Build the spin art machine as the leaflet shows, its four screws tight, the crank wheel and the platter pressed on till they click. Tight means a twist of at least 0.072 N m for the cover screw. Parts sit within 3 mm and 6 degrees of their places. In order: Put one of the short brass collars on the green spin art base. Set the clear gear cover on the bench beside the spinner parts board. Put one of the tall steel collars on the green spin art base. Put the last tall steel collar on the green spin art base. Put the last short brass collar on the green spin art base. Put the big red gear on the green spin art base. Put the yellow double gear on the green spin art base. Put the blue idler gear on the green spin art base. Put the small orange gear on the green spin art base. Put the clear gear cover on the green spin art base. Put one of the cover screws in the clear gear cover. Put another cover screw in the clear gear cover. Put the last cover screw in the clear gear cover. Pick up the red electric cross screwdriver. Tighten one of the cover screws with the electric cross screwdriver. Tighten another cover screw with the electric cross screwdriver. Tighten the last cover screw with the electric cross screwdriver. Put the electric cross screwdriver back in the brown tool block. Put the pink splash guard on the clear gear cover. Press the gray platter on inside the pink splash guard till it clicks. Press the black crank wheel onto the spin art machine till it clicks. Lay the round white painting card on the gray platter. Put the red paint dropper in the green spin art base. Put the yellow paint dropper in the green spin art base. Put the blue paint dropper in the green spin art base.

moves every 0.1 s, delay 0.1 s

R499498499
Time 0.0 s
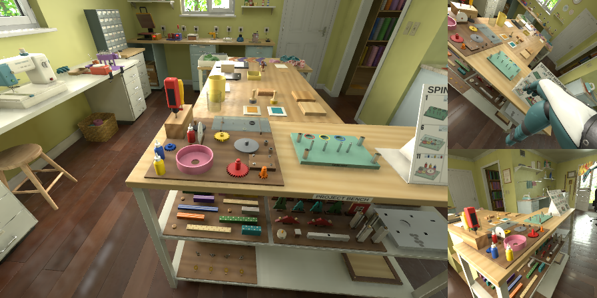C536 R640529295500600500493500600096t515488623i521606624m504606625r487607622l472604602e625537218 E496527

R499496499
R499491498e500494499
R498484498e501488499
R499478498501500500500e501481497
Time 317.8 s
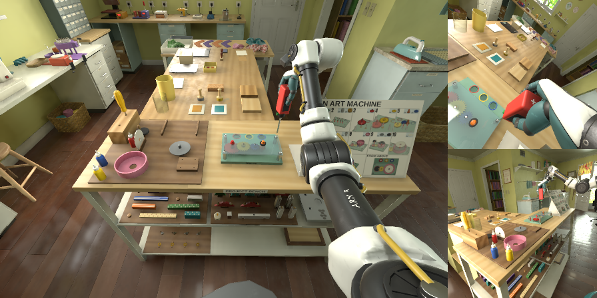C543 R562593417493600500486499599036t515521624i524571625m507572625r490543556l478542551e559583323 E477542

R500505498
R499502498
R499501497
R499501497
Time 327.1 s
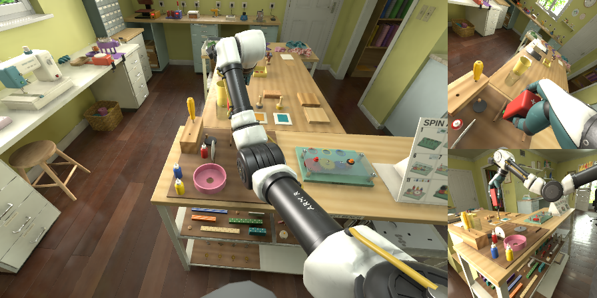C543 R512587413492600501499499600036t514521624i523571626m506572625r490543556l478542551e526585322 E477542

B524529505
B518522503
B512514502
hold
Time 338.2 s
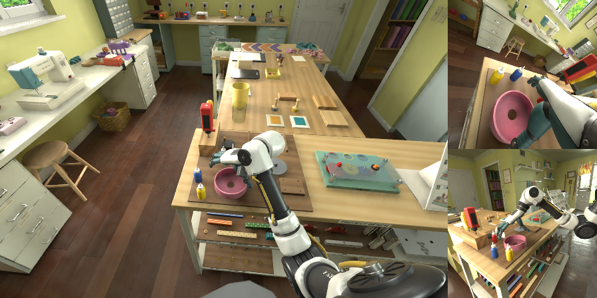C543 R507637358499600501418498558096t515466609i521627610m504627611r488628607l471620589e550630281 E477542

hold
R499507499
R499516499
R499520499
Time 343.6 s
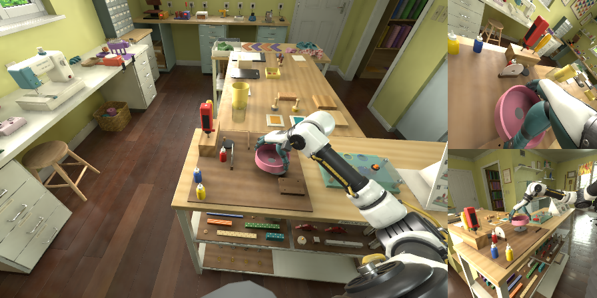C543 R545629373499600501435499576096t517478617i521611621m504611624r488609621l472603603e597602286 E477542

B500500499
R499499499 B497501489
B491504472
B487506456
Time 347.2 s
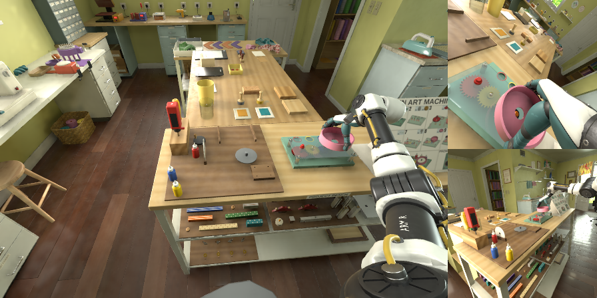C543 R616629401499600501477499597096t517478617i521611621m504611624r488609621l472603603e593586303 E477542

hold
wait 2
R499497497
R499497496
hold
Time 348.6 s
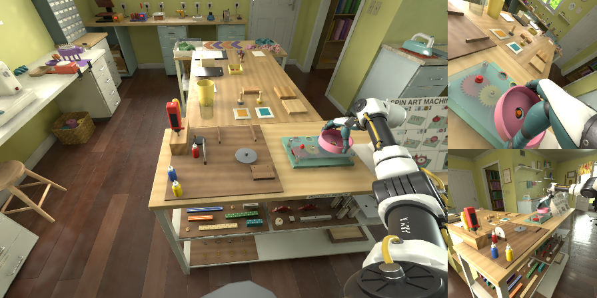C543 R616632401496600503477496597096t517478617i521611621m504611624r488609621l472603603e594586302 E477542

hold
hold
hold
R499499497
R498501497
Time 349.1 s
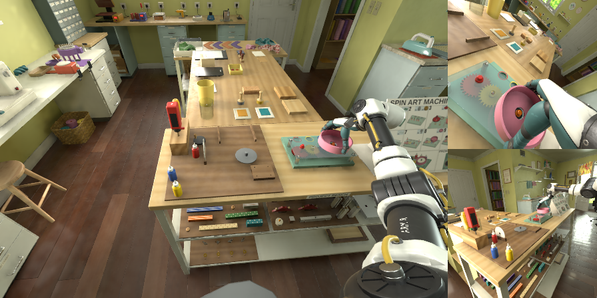C543 R616632401496600503477496597096t517478617i521611621m504611624r488609621l472603603e594586302 E477542

R498502497
R498502498
R498502498
hold
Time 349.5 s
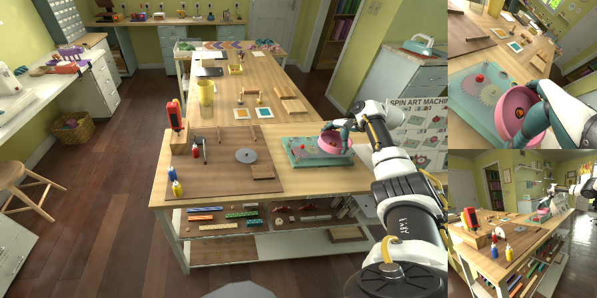C543 R616633401496600504477496597096t517478617i521611621m504611624r488609621l472603603e594587302 E477542

R498502498500500500500
hold
hold
R498499498
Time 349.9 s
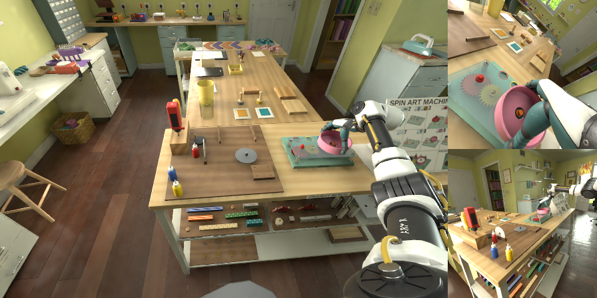C543 R616633401496600504477495597096t517478617i521611621m504611624r488609621l472603603e594587302 E477542

R498497498
R498495498
R499493498
R499493497
hold
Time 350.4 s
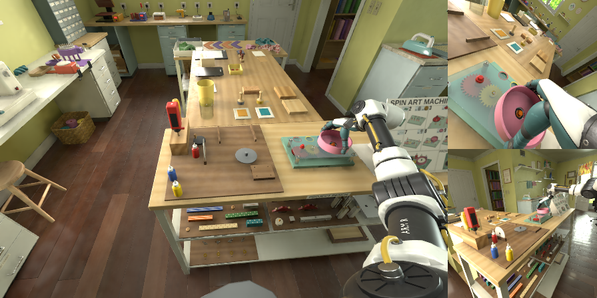C543 R616633401496600503477496597096t517478617i521611621m504611624r488609621l472603603e594587301 E477542

hold
hold
hold
R499500498
R499502498
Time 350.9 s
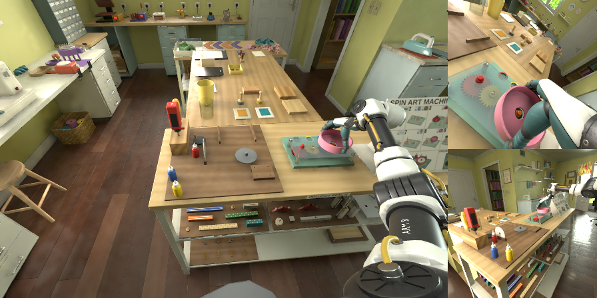C543 R616632400496600503477496597096t517478617i521611621m504611624r488609621l472603603e594587301 E477542

R498504498
R498504498
R499503498
hold
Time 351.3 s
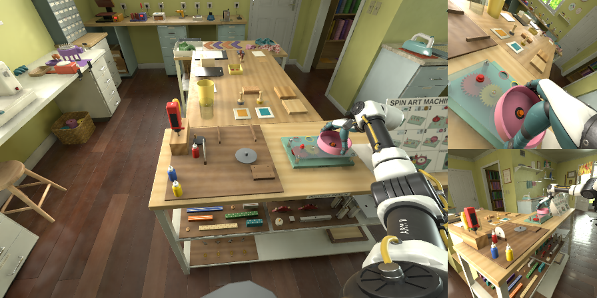C543 R616634401496600503477496597096t517478617i521611621m504611624r488609621l472603603e594587302 E477542

hold
hold
Rt502502501i500494502m501495501r501497501
Rt500499500i500500501m500499500r500500501
Rt499498499i500502499m500502499r500502499l500502499
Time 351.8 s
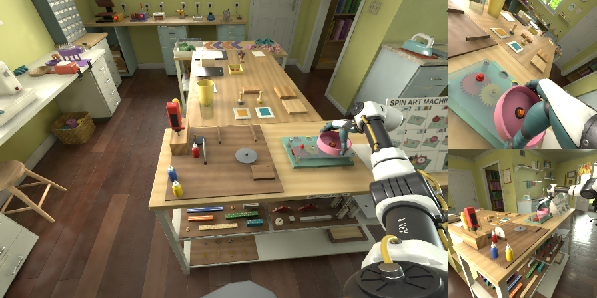C543 R616635401496600504477496597096t518478617i522611621m504611624r488609621l472603603e593587302 E477542

Rt498496497i500503497m500504497r500503498l500504497
Rt500492495i499508493m500510492r500513490l500512491
Rt496489489i499510491m500516487r500520485l499516486
Ri499510492m500510491r500512490
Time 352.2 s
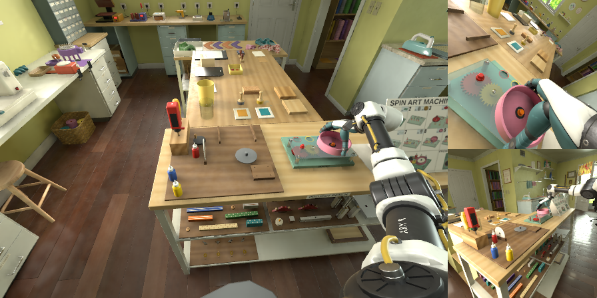C543 R616635401496600503477496597096t518472614i522617617m504616620r488615617l472607600e593587302 E477542

Rt498499497i500505496r500504496l499507493
Rt500502503i500502499r500499501
Rt501503504l499504496
hold
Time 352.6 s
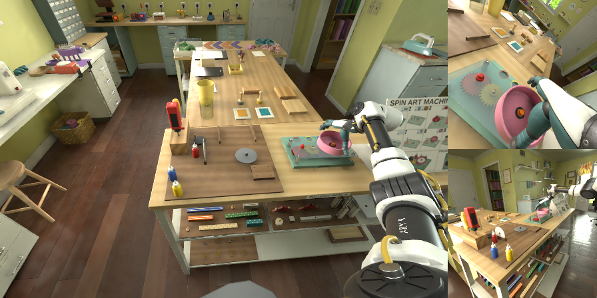C543 R616635401496600503477496597096t515466608i521626610m504626611r488627607l471619590e593587302 E477542

hold
hold
hold
R499478497
R499462497
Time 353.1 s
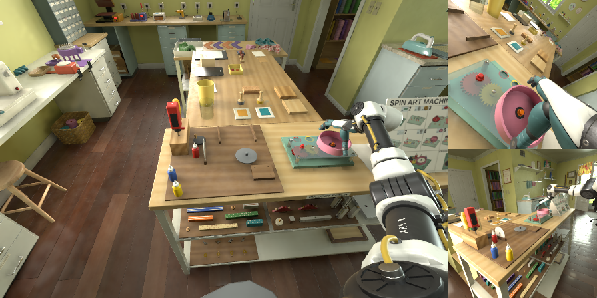C543 R616635401496600503477496597096t515467610i521626610m504626611r488627608l470622587e593587302 E477542

R499468497
R498488497
R498497498
hold
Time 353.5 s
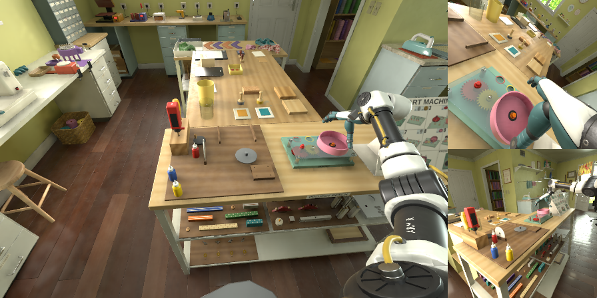C543 R616625401496600504477496597096t515467610i521626610m504626611r488627608l470622587e596584301 E477542

hold
hold
hold
Rt500502502i501497503m500499502r500498501
Rt500507506i502491508m501494505r499476508l500493507
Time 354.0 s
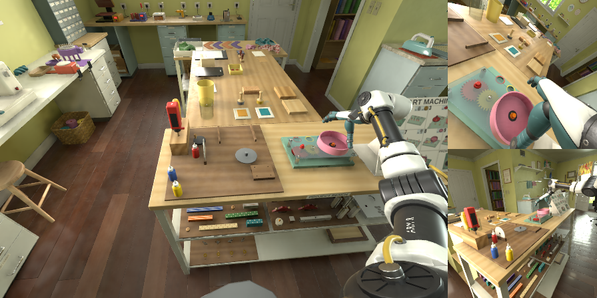C543 R616625401496600503477496597096t515467610i521626610m504626611r488627608l470622587e596584301 E477542

Rt501514510i502486511m502487510r500436499l503461519
Rt500517510i502485510m502487510r501423472l507427503
Rt500513507i501488507m501486509r503444455l508429468
Rt501507503r502478465l505460457
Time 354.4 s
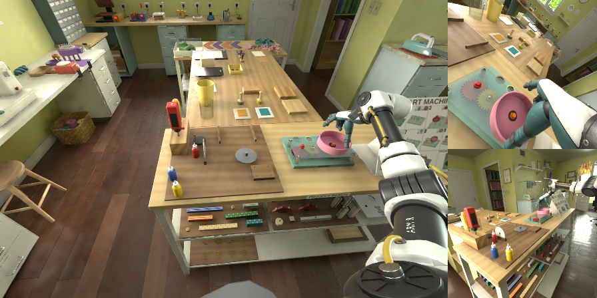C543 R616625401496600503477496597096t515483621i524611622m506614622r488551595l475561601e596584301 E477542

Rt500503501m500495502l502491473
hold
R497498497t499511502i500494501m500494500r500500495l500501495
R483498493t499517502i500487501m500488500r500500495
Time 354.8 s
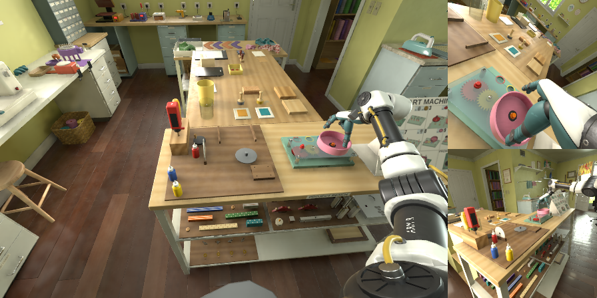C543 R616625401496600503477496597096t516488623i524605625m506606625r490540571l479539563e596584301 E477542

R468499488500500499500m500488500l500500497
R457499484t500510500i500494499m500489500
R450500481499500500500t500508499i500493499m500488500
R446501480499500500500t500510500i500490500m500488500
